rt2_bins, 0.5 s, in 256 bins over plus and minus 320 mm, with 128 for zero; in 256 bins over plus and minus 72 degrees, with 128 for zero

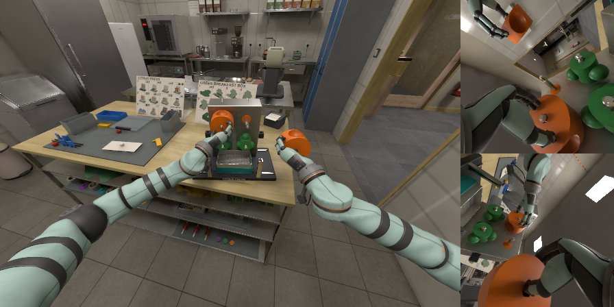R 565 -165 258, 98 -18 -11, 21 85 49, 33, tips 13 13 104, 18 58 105, 3 58 105. L 695 56 237, 100 0 0, 0 88 -48, 52, tips 13 -7 104, 18 -71 106, 3 -72 105. Base. Camera 157 2 548, 78 3 -63, 3 -100 -1

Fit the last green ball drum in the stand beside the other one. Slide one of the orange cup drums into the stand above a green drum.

0 128 128 128 128 128 128 199 128 128 128 128 128 128 128 128 128 132 128 128 128 128 128 90 128 128 128 128 128 128 128 128 128 128 128 128
